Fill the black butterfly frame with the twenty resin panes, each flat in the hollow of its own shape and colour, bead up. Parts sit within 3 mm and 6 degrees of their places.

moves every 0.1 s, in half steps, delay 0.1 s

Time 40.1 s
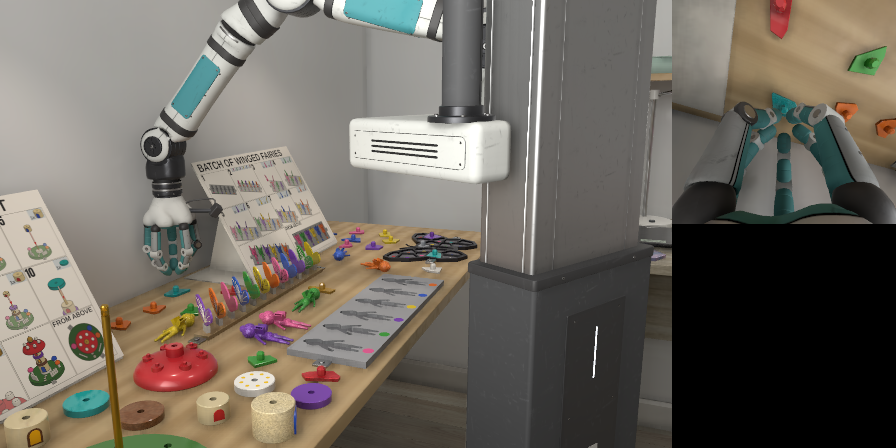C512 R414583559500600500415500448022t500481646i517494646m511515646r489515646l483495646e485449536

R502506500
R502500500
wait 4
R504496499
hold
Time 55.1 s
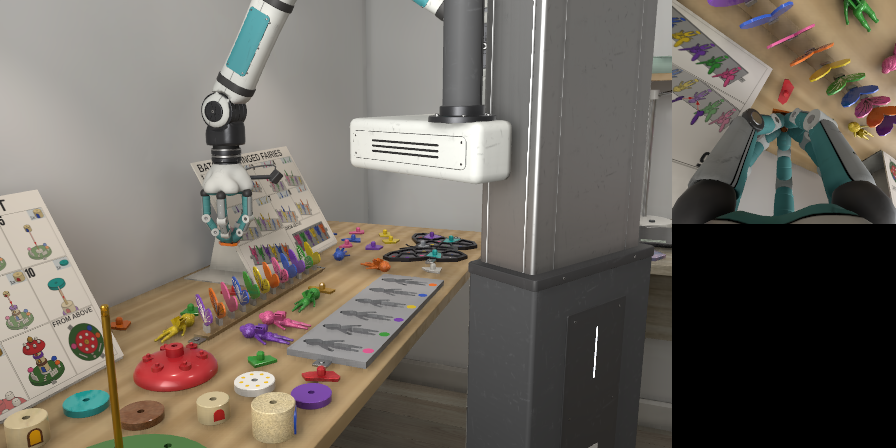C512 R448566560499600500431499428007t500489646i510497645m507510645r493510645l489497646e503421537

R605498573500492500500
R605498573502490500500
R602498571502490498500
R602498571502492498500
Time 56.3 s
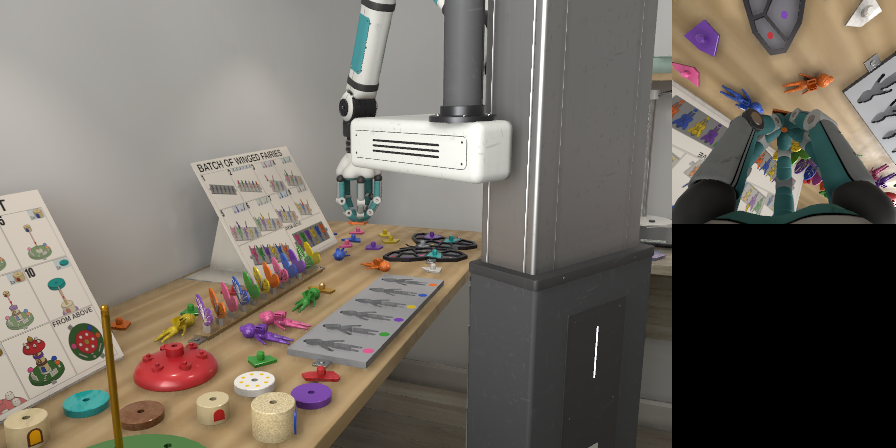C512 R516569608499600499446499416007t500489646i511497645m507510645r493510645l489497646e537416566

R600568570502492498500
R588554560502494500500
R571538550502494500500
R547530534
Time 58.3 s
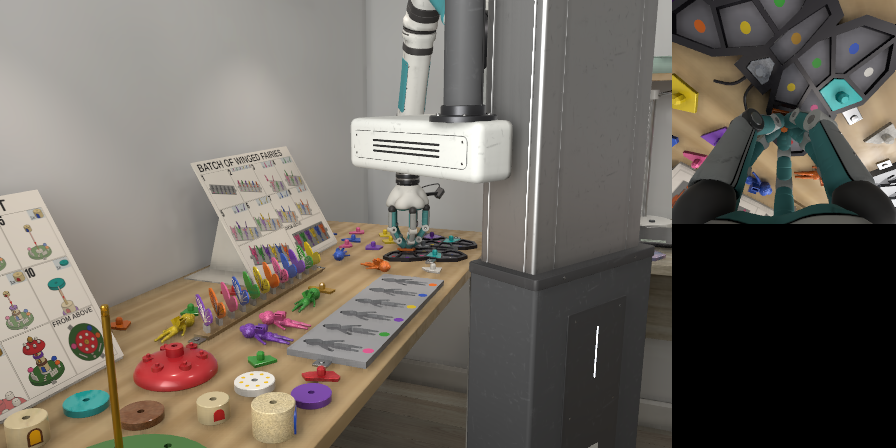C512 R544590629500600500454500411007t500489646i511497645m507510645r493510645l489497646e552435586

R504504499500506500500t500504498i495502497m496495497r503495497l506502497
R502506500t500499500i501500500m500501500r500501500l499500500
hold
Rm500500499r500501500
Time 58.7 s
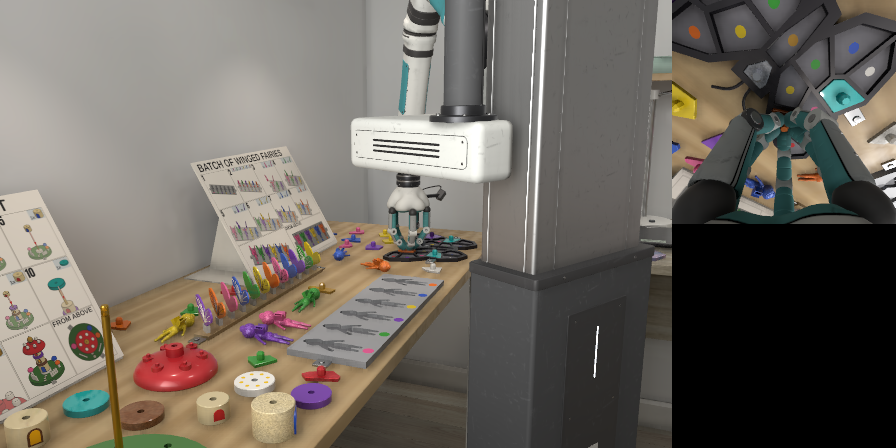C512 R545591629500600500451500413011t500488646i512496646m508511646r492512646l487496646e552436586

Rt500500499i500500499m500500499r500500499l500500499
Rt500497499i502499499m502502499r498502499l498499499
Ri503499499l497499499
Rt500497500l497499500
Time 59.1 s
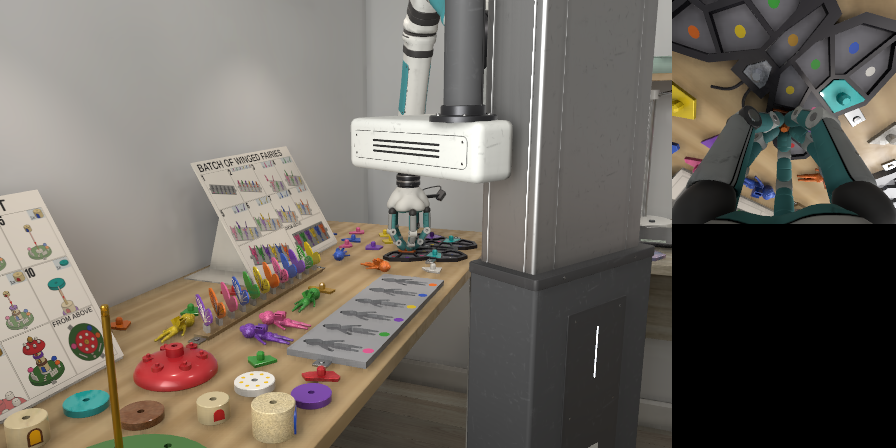C512 R545591629500600500451500413014t500486645i513496645m509512645r491513645l486496645e552436586

Rt500498501i502499501m501501501r499501501
R502490498t500497501i503499501m501502501r499501501l498499501
R502470498r499501501l498499501
R492454492500502500500i502499501m501501501
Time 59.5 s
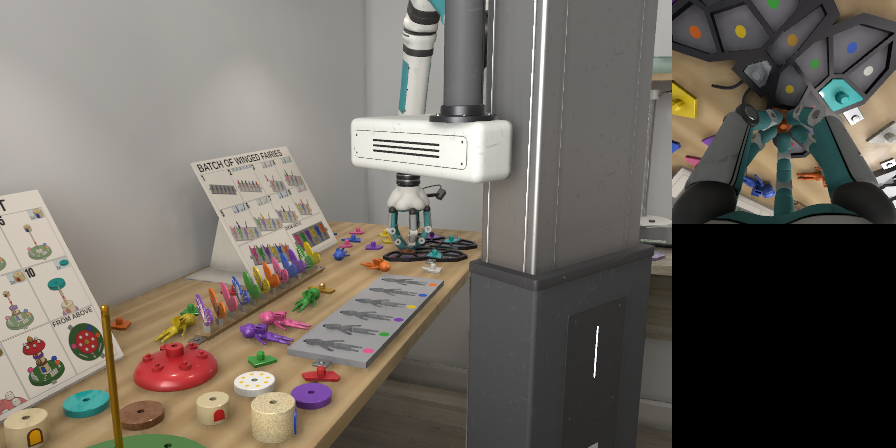C512 R545590629500600500451500413019t500483646i516495646m510514646r490514646l484495646e552435586

R467454473500506500500
R442454452500512500500
R420442436500516500500
R407440425500516500500
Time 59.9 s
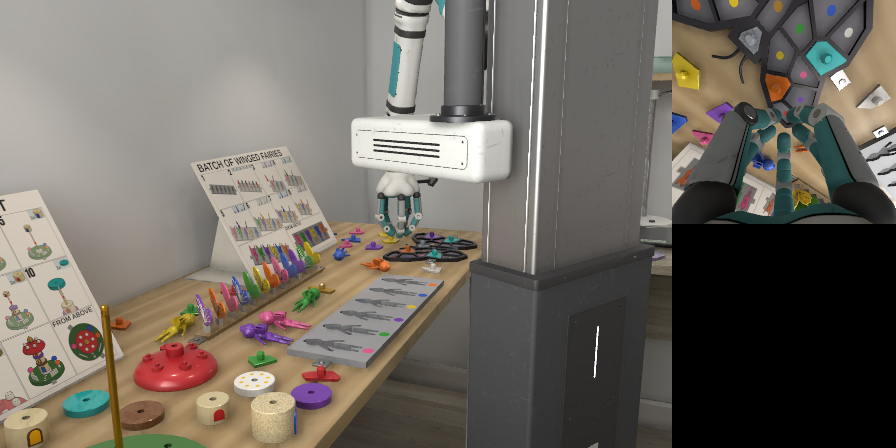C512 R536579621500600500445500417021t500481646i518494646m511515647r489515646l482494646e548427579

R404462419500518500500
R404484419498518502500
R404494421498518502500
R404498421498518500500
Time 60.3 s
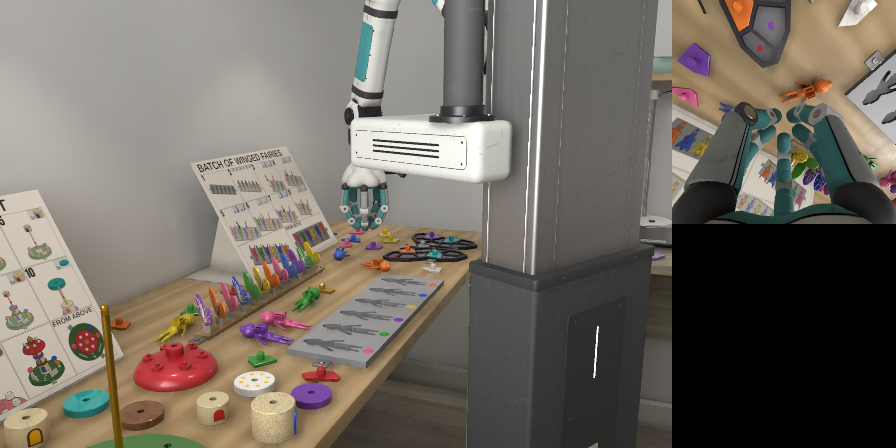C512 R514572604500600501434501425021t500481646i518494647m511515647r489515646l482494646e536417567

R404500421498518500500
R404500421498518502500
R404498421498518502500
R404498421498518502500
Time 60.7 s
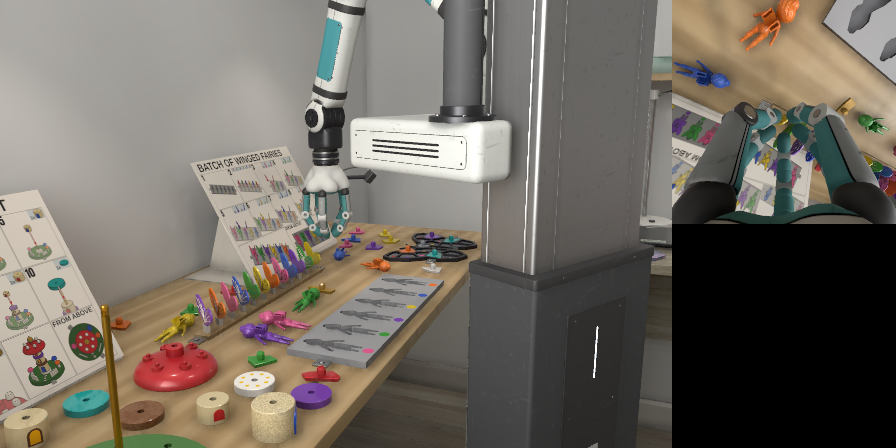C512 R492572587501600500424501435021t500481646i518494647m511515647r489515646l482494646e523417557

R404500421498518502500
R404500421498518502500
R404500421498518500500
R405498423498520500500
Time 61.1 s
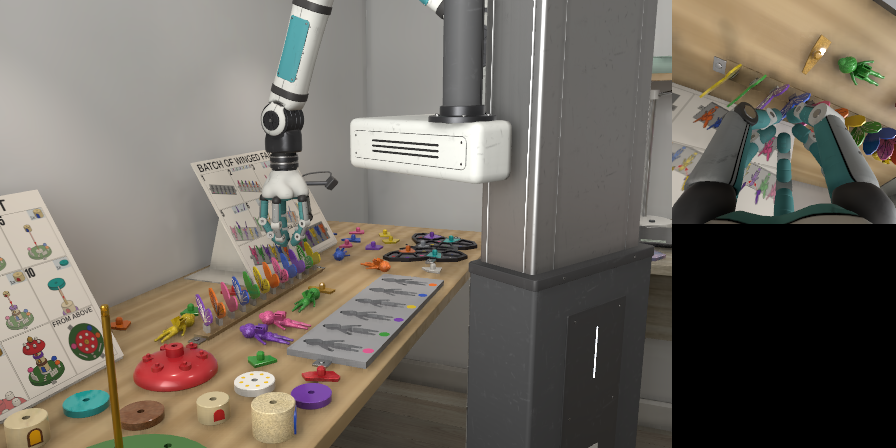C512 R470572570500600500416500446021t500481646i518494647m511515647r489515646l482494646e511418546

R405498423500520502500
R404498421500518502500
R404500421498518502500
R405500423498518502500
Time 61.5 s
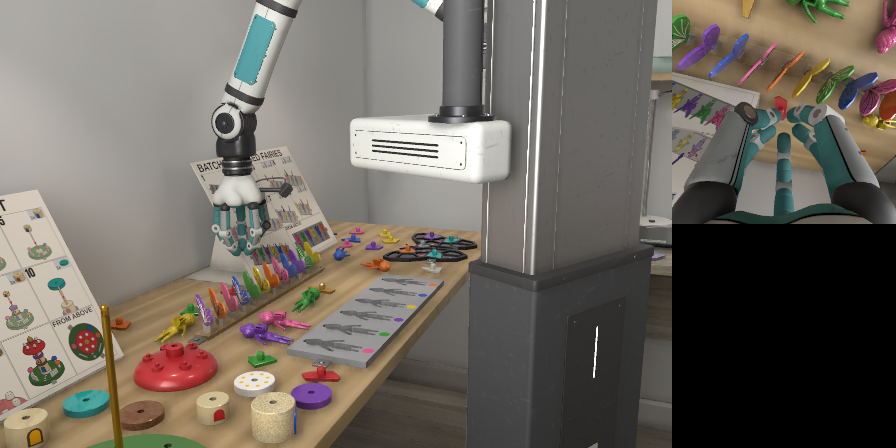C512 R448572552501600501409501459021t500481646i518494647m511515647r489515646l482494646e501422535

R407498423498518500500
R406496421498518500500
R404498421498518502500
R405508423498518502500
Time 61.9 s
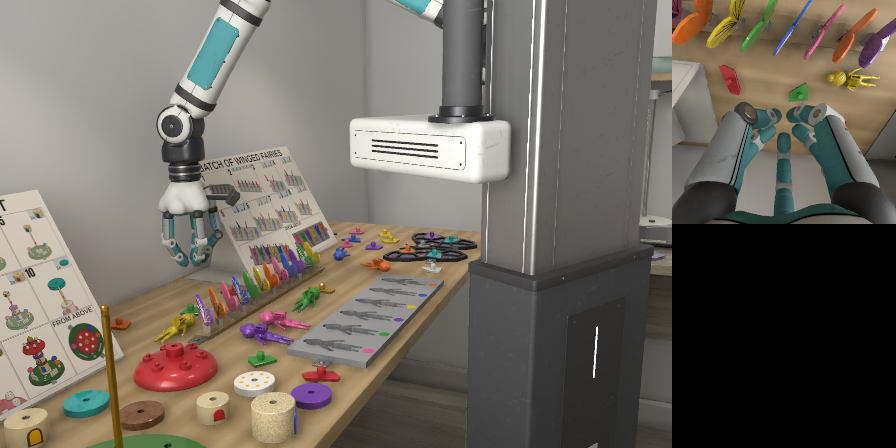C512 R427572535501600500404501473021t500481646i518494647m511515647r489515646l482494646e492430525

R407534423500518502500
R412552428500516502500
R427546439498514502500
R447530455498510502500
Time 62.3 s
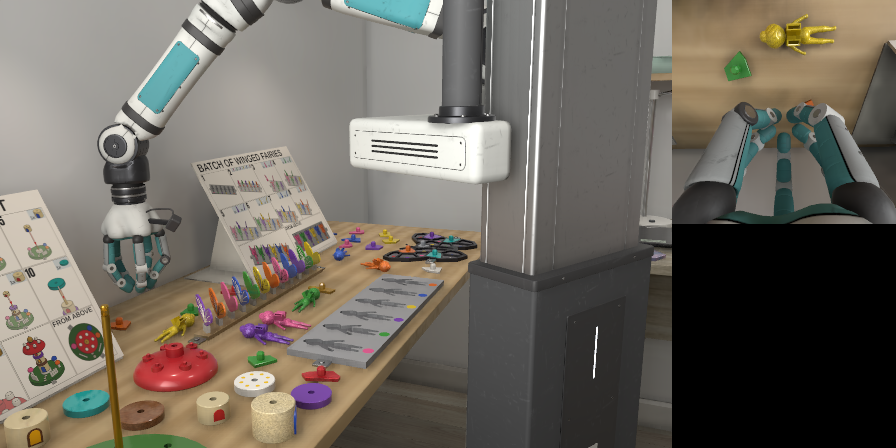C512 R406580519501600501401501485021t500481646i518494647m511515647r489515646l482494646e482446516

R469518472498506502500
R486512485
R497504495500502502500
hold
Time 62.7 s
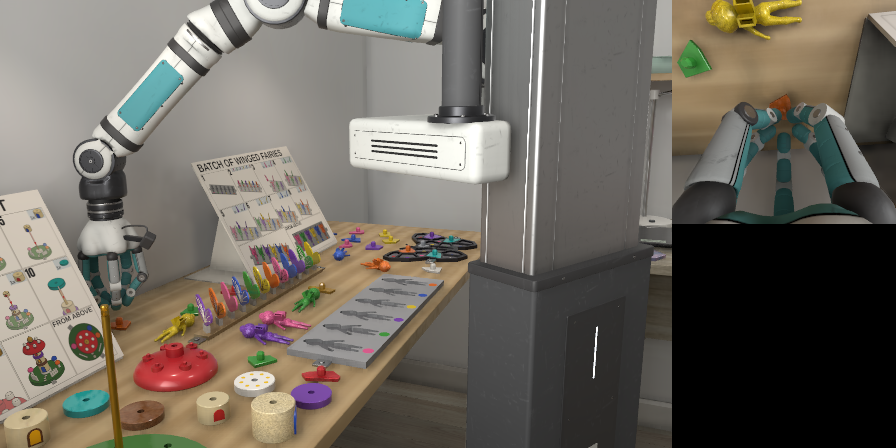C512 R399585513500600500401500490021t500481646i518494647m511515647r489515646l482494646e478457512

hold
hold
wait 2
R504496501
hold
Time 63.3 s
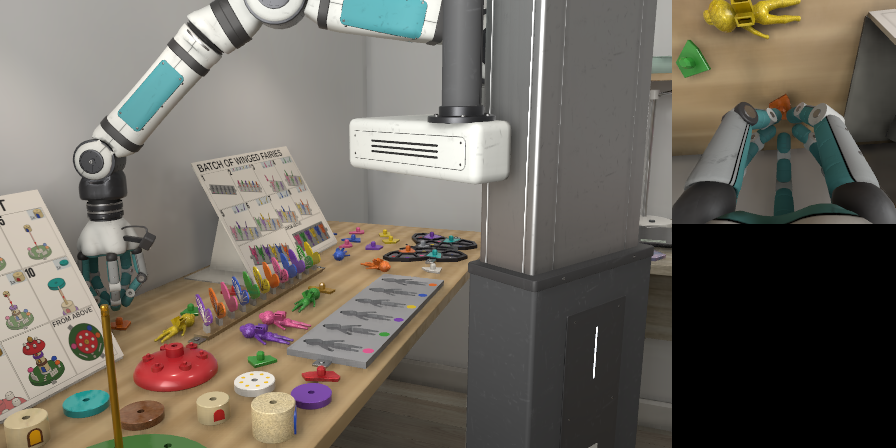C512 R399585513500600500400500490021t500481646i518494647m511515647r489515646l482494646e478457512

hold
hold
R504512501
R506528501
R506532501
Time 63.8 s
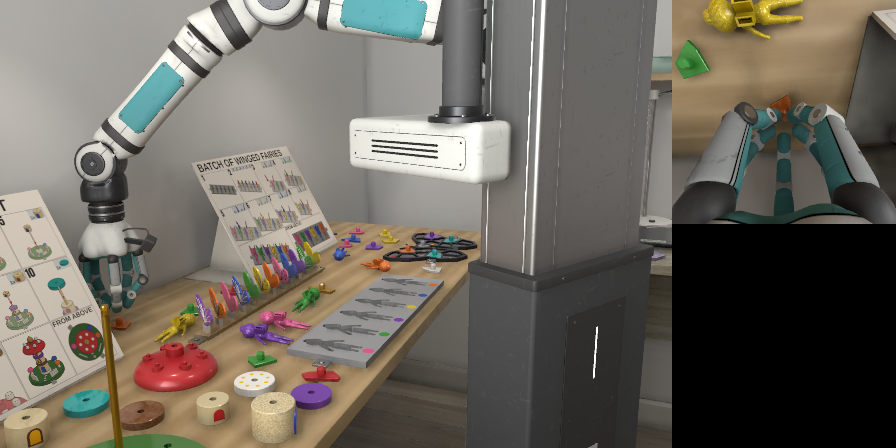C512 R400587514500600500400500490021t500481646i518494647m511515647r489515646l482494646e478457512

R502528500t500501500i499501500m499498500r500500501l501500500
R502520500t500504500i495502500m497496500r502497501l504501500
R504512499m497496500
R502502500t500504500i495501500m497496500r503495500l504502500
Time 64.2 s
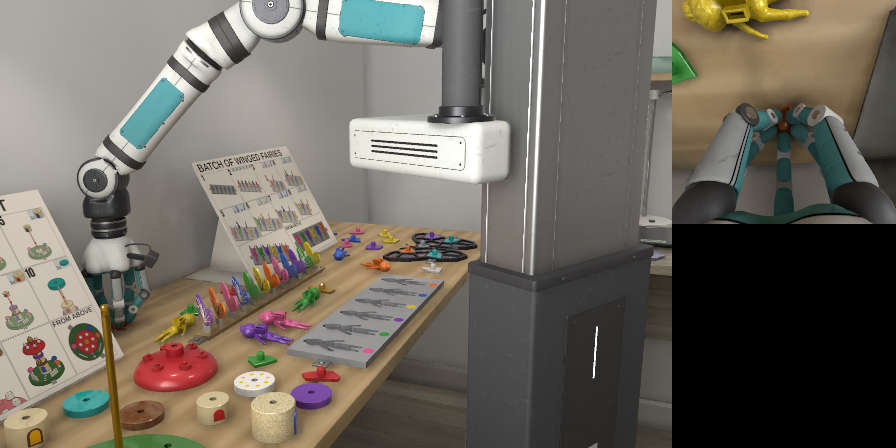C512 R400593514500600500400500490015t500484646i515495647m509512647r490513647l485495646e477462512

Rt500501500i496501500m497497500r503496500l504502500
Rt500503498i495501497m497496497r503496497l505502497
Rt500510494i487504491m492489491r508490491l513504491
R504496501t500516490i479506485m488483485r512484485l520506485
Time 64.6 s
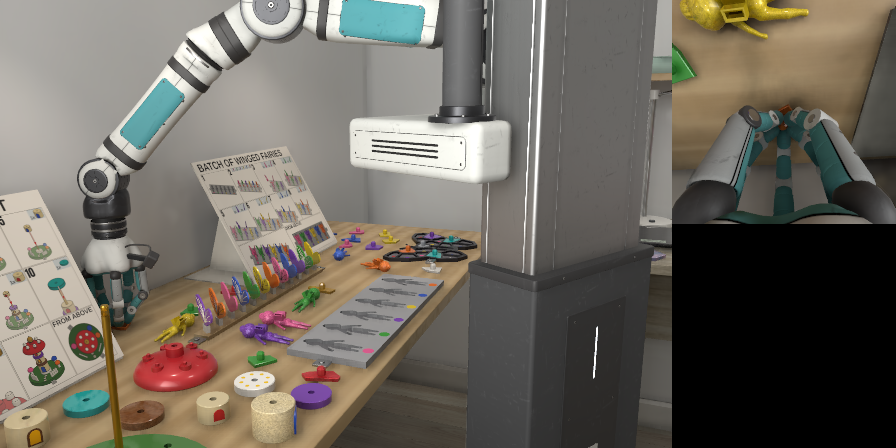C512 R400593514500600500400500490010t500485646i512496646m507510646r493510646l487496646e477462512

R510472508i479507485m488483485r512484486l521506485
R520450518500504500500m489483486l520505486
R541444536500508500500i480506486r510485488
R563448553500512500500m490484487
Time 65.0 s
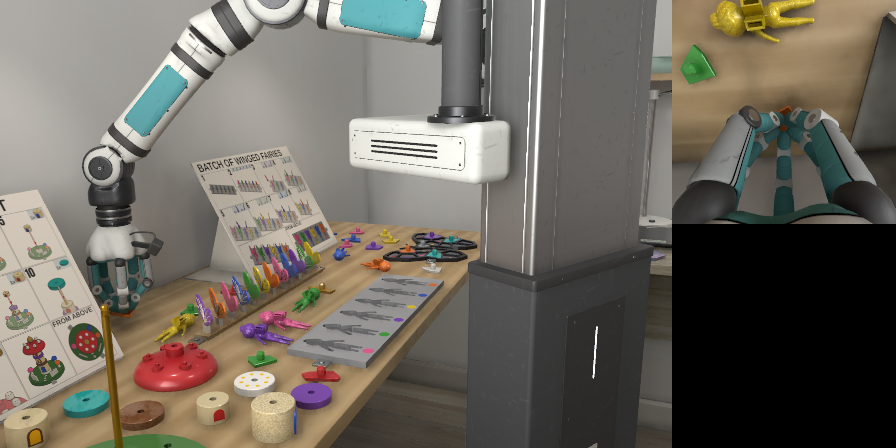C512 R403586517500600500400500492007t500487645i511497645m506509645r494509644l488496645e478457513

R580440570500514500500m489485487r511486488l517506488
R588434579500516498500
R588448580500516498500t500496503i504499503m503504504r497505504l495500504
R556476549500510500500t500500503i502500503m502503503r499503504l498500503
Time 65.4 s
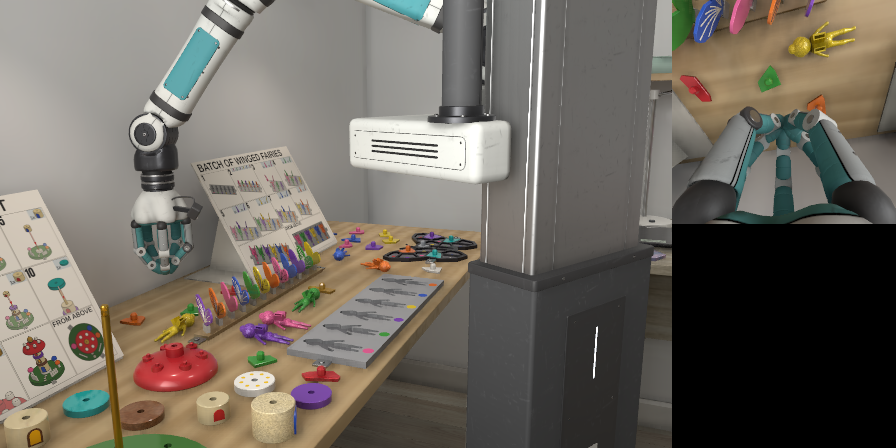C512 R420574532500600500400500503002t500489644i508497644m505506643r494506643l491496643e487437521

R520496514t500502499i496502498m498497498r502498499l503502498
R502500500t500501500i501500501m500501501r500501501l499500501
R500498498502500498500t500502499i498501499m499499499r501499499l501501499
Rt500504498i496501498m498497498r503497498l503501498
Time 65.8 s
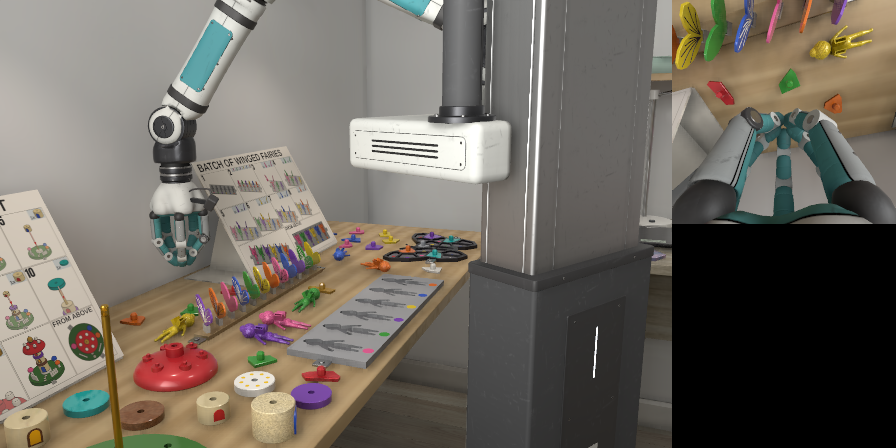C512 R425572536500600500400500506008t500487646i511496646m507510646r493509646l488496646e491432524

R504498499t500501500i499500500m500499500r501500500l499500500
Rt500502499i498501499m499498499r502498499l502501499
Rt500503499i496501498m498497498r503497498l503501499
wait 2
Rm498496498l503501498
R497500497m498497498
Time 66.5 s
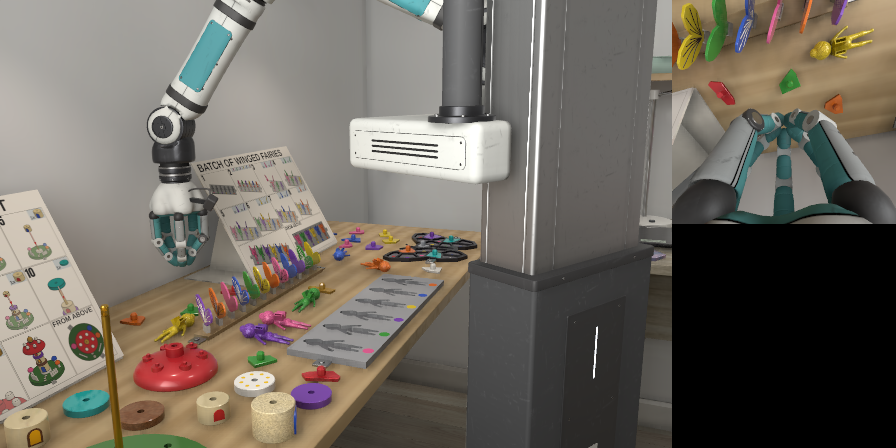C512 R425572536500600500400500506006t500489646i510497646m506509646r493509646l489496646e491432524

R481510482t500500499i499500499m500499499r500499499l500500499
R463522465t500495500i504499500m503504500r497504500l496499501
R445534449t500493500i507498500m504506500r496506500l493498501
R435540439m504505501r496506501
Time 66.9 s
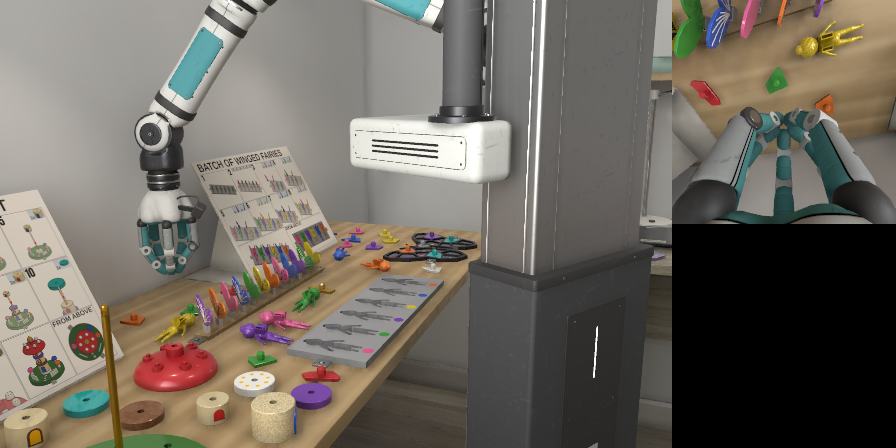C512 R419576531501600500400501506011t500486646i512496646m508511646r492511646l487496646e488436522

R440536444
R455526457
R473516473
R486508485
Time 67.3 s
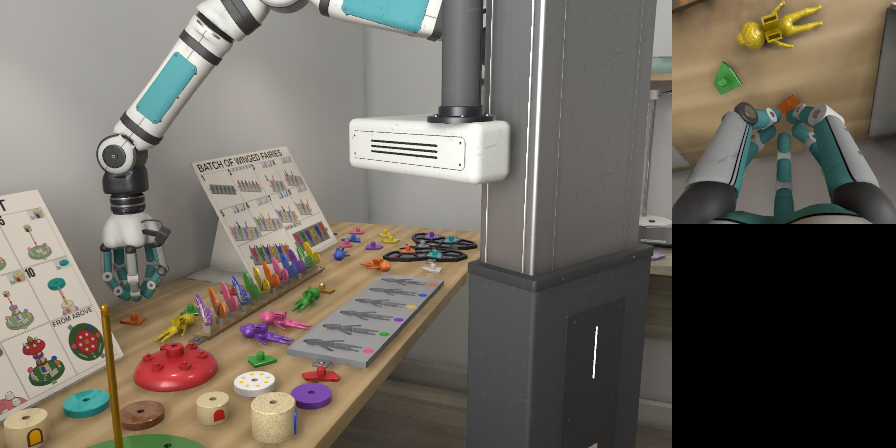C512 R406584520501600500400501506021t500481646i517495646m511515647r489515647l482494646e481450516

hold
hold
hold
hold
hold
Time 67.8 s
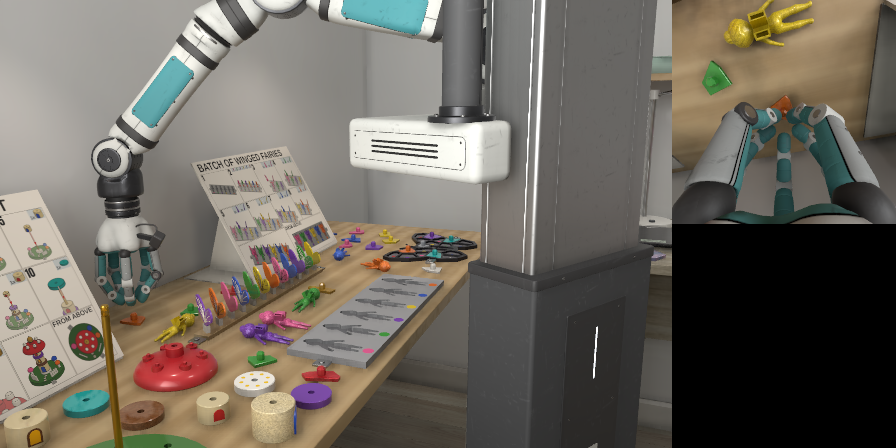C512 R405585519500600500400500506021t500481646i517494646m511515647r489515647l482494647e480452515

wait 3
R502512500
R502526500
R504532499
R502526500500500502500t500501500i499500500m499499500r501498500l501500500
R502518500t500505500i496501500m497496500r503496500l505501500
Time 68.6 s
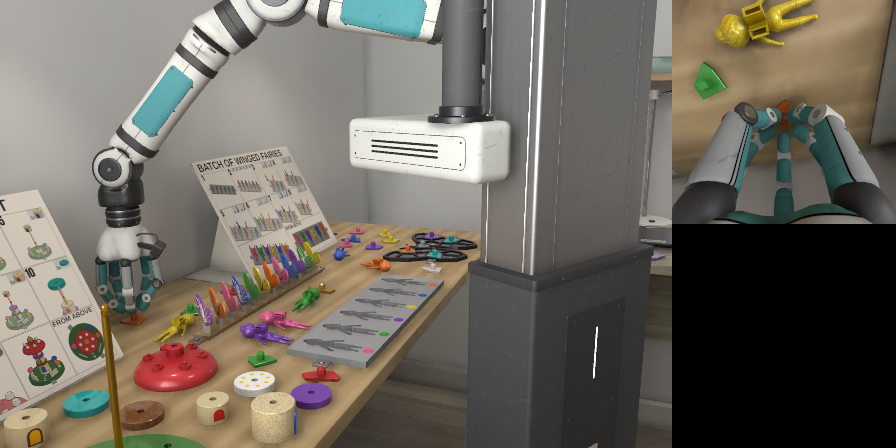C512 R405590519500600500400500506021t500481646i517494646m511515647r489515647l482494647e479456515

R502510500
Rt500505500i496501500m497496500r504495500l505502500
R504500499t500504500i496501500m497497500l504502500
Rt500505497i493502496m495494495r505493495l508503495
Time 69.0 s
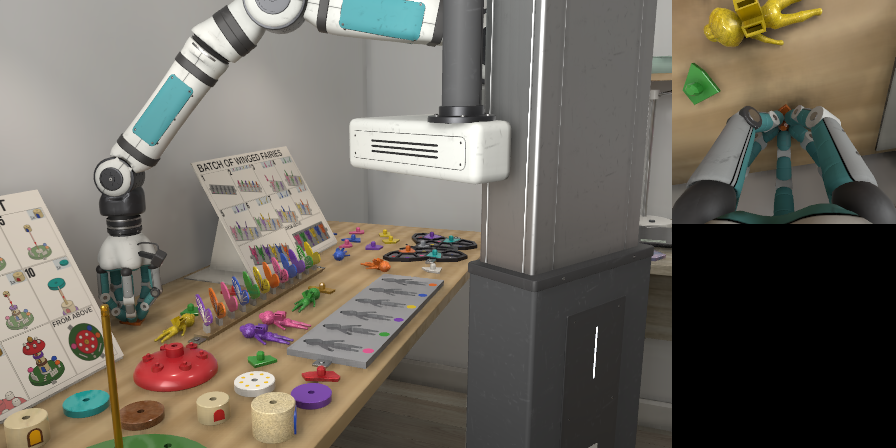C512 R405593519500600500400500506012t500486647i514495646m508511647r492512647l486495647e478458515

Rt500511493i485505490m490487489r509487489l516505489
R504496501t500513491i482506487m488484486r511484486l519506486
R510474508500502500500t500514492m488484487r511484487l519506487
R520450518500504500500t500514491i482506487m488483486r512484486l519506486
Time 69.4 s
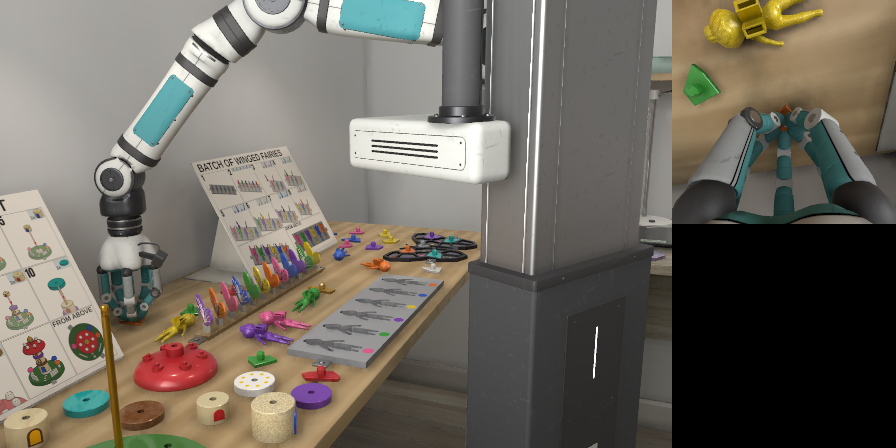C512 R405593519500600500400500506007t500488646i511496645m507509645r493509645l489496645e478458515

R543442537500508500500i481506487r512483486l520506486
R566446555500512500500
R580442572500516500500
R590436582500518500500
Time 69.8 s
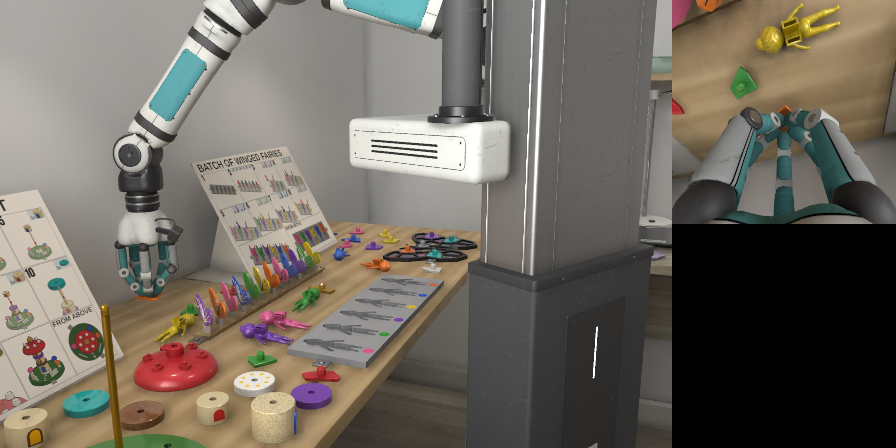C512 R414582527499600500401499512007t500488645i511496645m507509645r494509645l489496645e483444520

R595448585500518500500
R595468583500518498500
R595486583500518498500
R593496585500518498500
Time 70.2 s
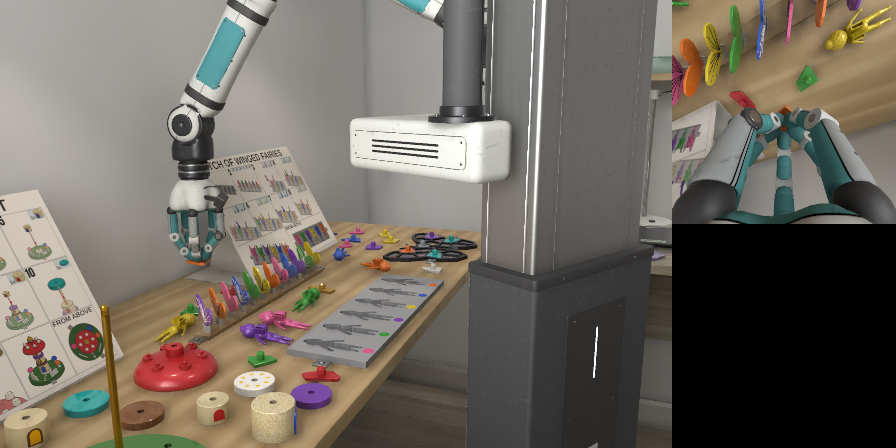C512 R434571545499600500403499526007t500488645i511496645m507509645r494509645l489496645e495428529

R595498585502518498500
R595498585502518500500
R595498585500518500500
R595498585500518500500
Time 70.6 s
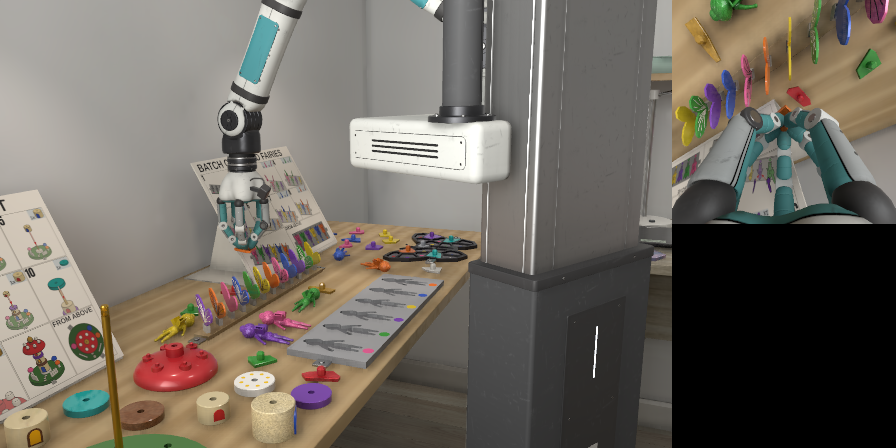C512 R455571564499600500408499539007t500488645i511496645m507509645r494509645l489496645e504422540

R595500583502518500500
R593500583502518498500
R593498583502518498500
R595498585502518500500
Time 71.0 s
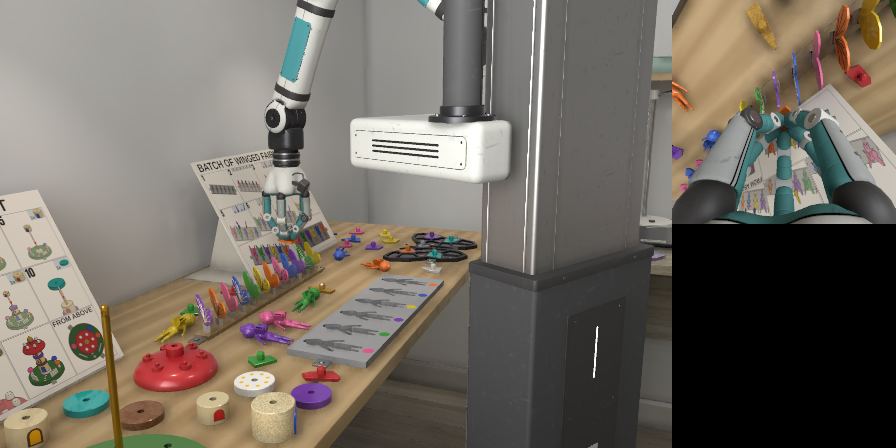C512 R475571583499600500414500552007t500488645i511496645m507509645r494509645l489496645e514419552

R595498585500518500500
R593498585500520500500
R593500585502520498500
R595500583502518498500
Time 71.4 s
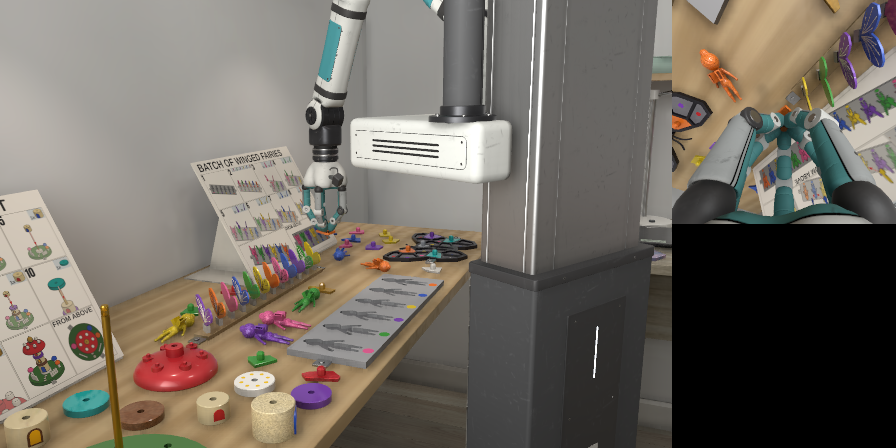C512 R496571602499600499423499563007t500488645i511496645m507509645r494509645l489496645e526419563

R595498583502518500500
R593498585502518500500
R593498585500518498500t500514491r511483487l520505486
R593500585500518498500
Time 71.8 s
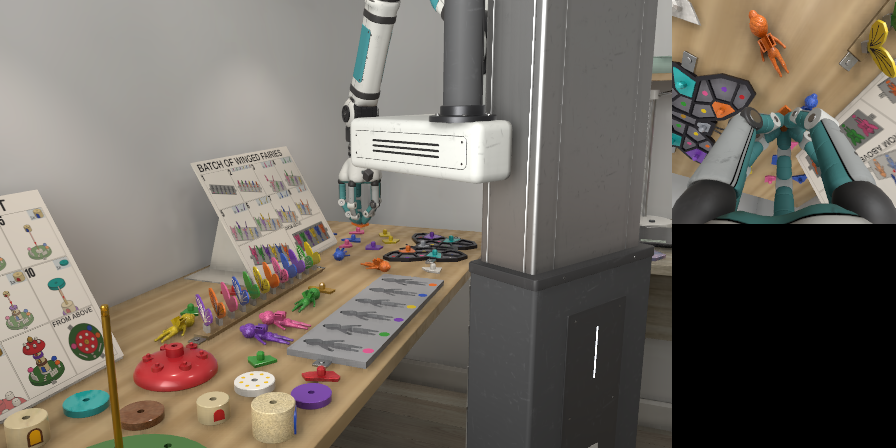C512 R517571621499600500432499574007t500488645i511496645m507509645r494509645l489496645e538422572

R593508585502518500500
R593520583502518500500
R593542583502518500500
R590558582502518498500
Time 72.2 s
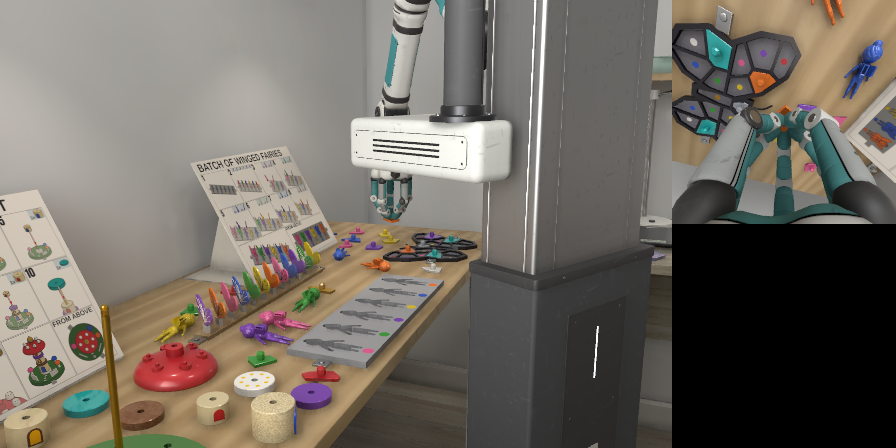C512 R538574640499600500443500582007t500488645i511496645m507509645r493509645l489496645e550428581

R580552570502516498500
R564538555502512500500
R541530538502508500500
R523526519
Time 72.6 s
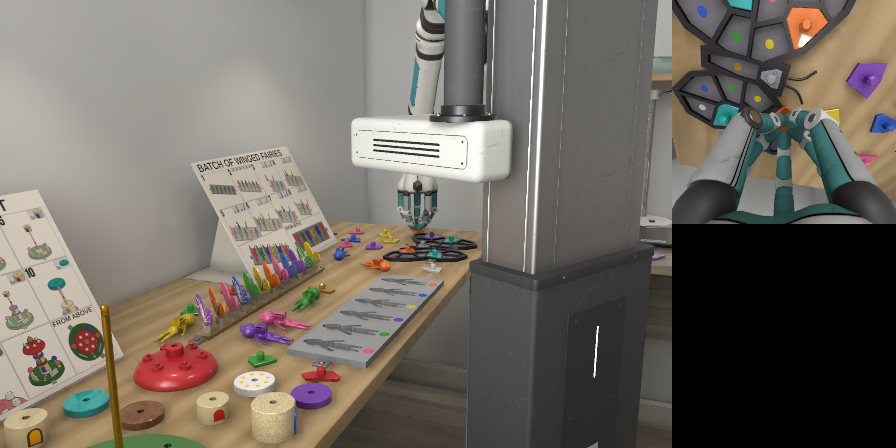C512 R555585656499600500454500589007t500488645i511496645m507509645r493509645l489496645e560443591

R510520508502502500500
R502514502
hold
hold
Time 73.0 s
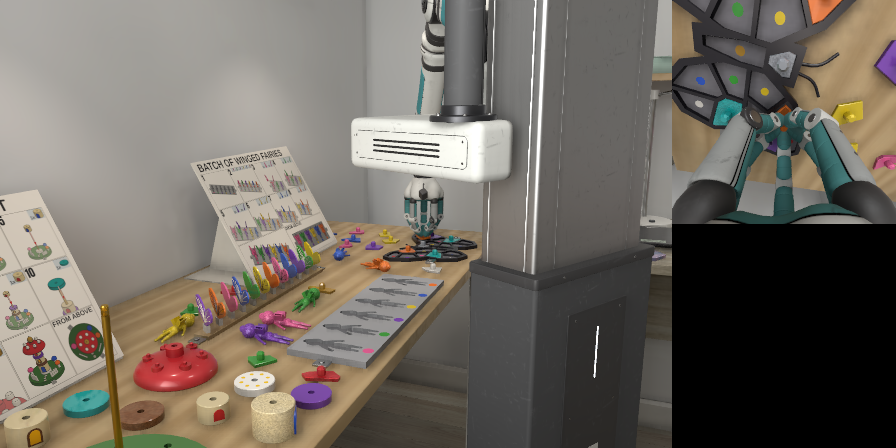C512 R559590659499600500456500590007t500488645i511496645m507509645r493509645l489496645e562449593

hold
hold
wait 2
R497498497
hold
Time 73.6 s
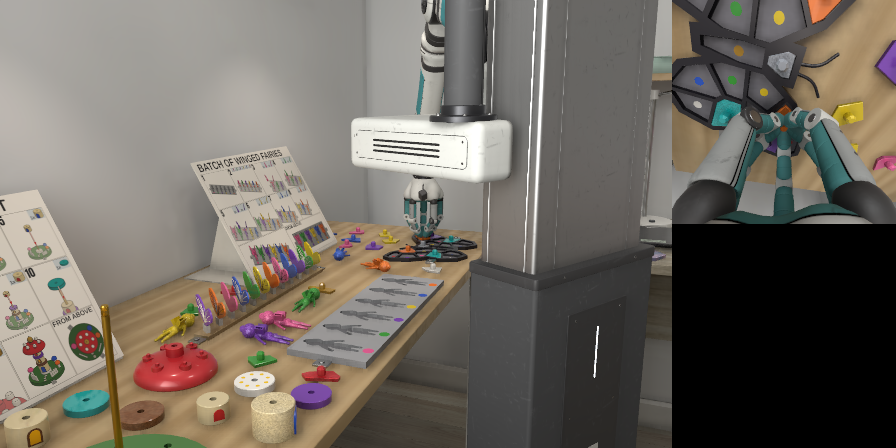C512 R559590659499600500455500590007t500488645i511496645m507509645r493509645l489496645e561449593

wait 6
Rt500515490r510483487l520504486
R502498498500502500500
R501500496500508500500
R501502496500508500500t500509495i489504493m493490493r506490493l512503493
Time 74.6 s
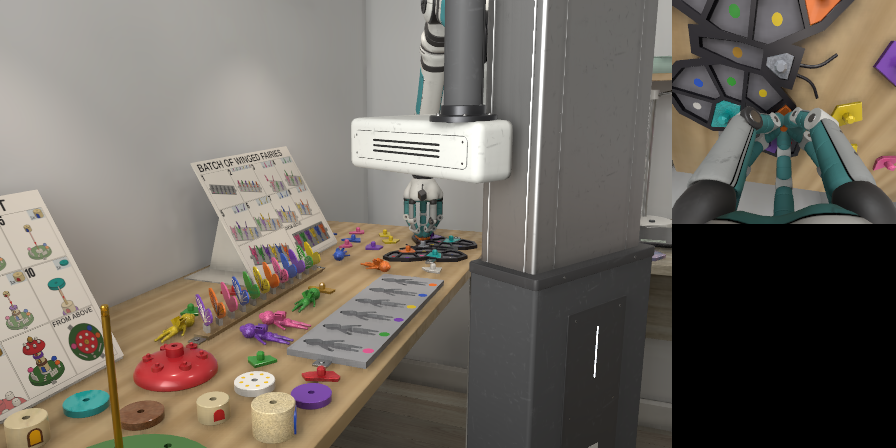C512 R558590658499600500457500590007t500488645i511496645m507509645r493509645l489496645e561449593

R502506498t500501500i499500500m499499500r501499500l501500500
Rt500499500i501500500m500501500r500501500l499500500
R500502498m500501500
Rt500500499i500500499m500500499r500500499l500500499
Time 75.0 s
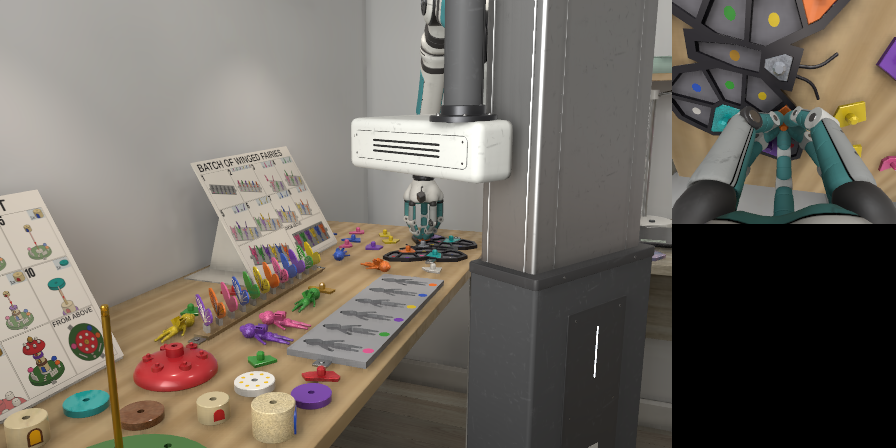C512 R559591658499600500459500591011t500486646i513496646m508511646r492511646l487496646e561450594

Rt500499499i501500499m501500499r500500499l500500499
Rt500498499i502499499m501501499r499501499l499499499
R499486494t500498500r499502500l498499500
R494460485t500498500i502499500m501502500r498502500
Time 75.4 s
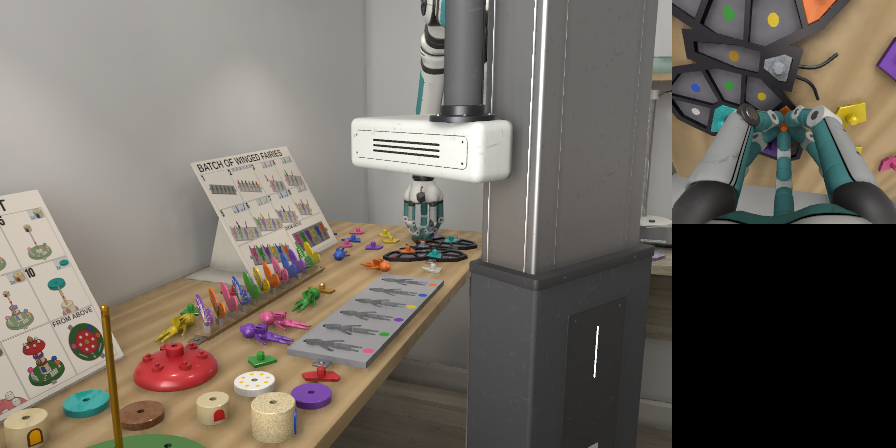C512 R558591658499600500459500591013t500485645i514495645m508511645r492511645l486495645e561450594

R482446467i501500501m502502501r498502501l498499501
R469450445t500498501i502500502m502503501r498502501l498500501
R460460431500498500500t500498501r499502501l498500501
R455462426500496500500i502499501m501502501l498500501
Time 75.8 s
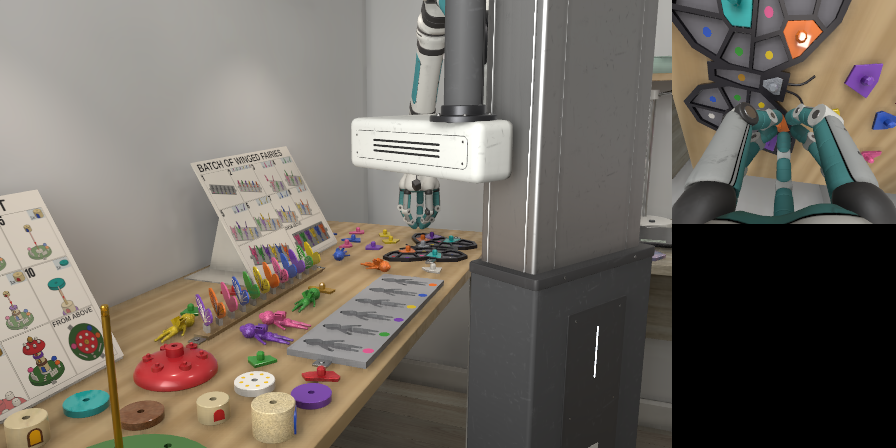C512 R553581649499600500459499591018t500483646i516495646m510514646r490514646l484495646e559439589

R452464425
R452468423498496500500r499501500
R449470419
R444472418498496500500l499500500
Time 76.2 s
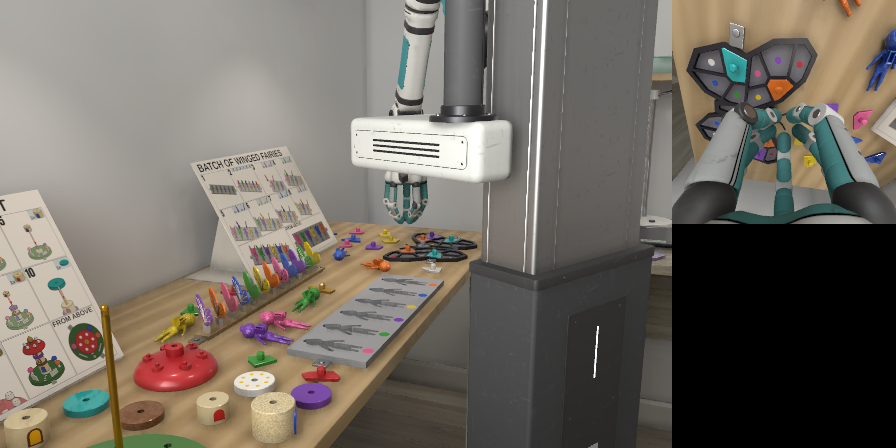C512 R541573630500600500456500590021t500482646i518494647m511515646r489515646l483494647e551424578

R440474417
R435478414500496500500
R431482415500494500500
R429486414498494500500
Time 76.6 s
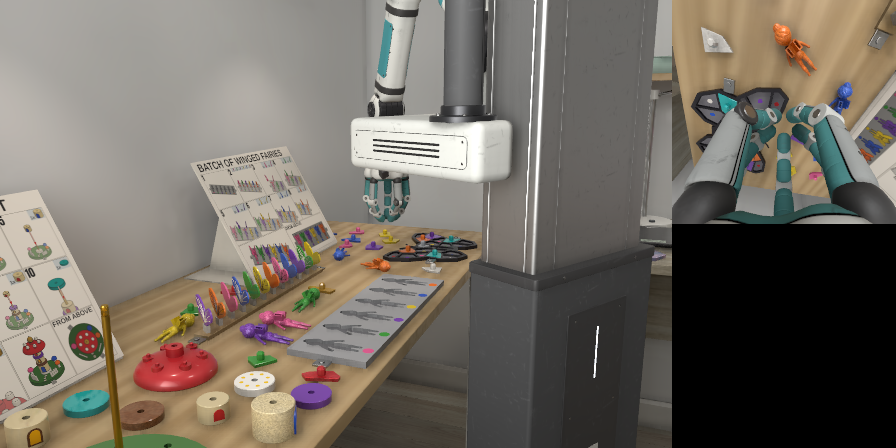C512 R528569614500600501454499589021t500482646i518494647m511515646r489515646l482494647e545417570

R425490413498494500500
R421494413498494502500
R419498414498492502500
R415500415498492500500
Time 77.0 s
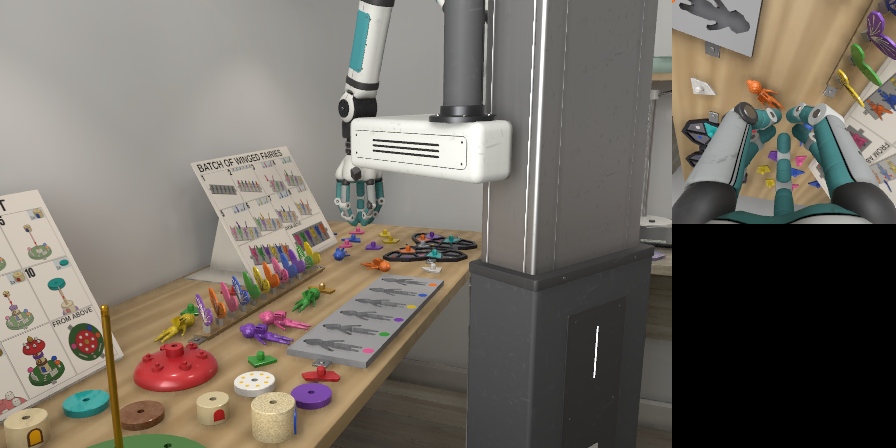C512 R511568595500600500450500586021t500482646i518494647m511515646r489515646l482494647e535412560

R410502418500492500500
R407506423500490502500
R403508426498490502500
R400510430498490502500
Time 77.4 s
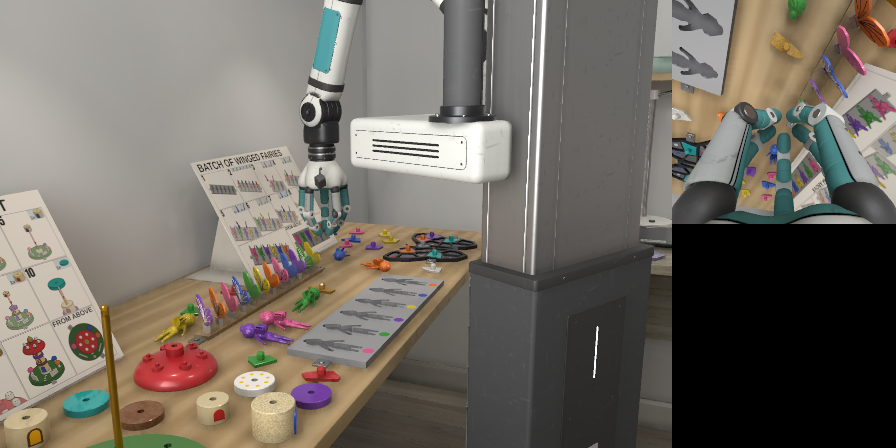C512 R490569577501600501444500583021t500482646i518494647m511515646r489515646l482494647e523412550

R397512435498488502500
R394512442498488502500
R391512447498488502500
R388512452498486502500
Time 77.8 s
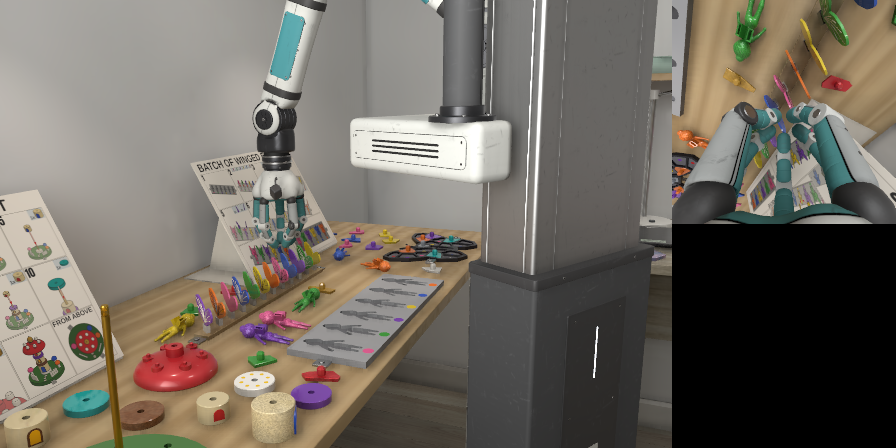C512 R467571564500600501437500577021t500482646i518494647m511515646r489515646l482494647e510417542

R395514460498486500500
R409514469498486500500
R430516481498486502500
R453516492500486502500
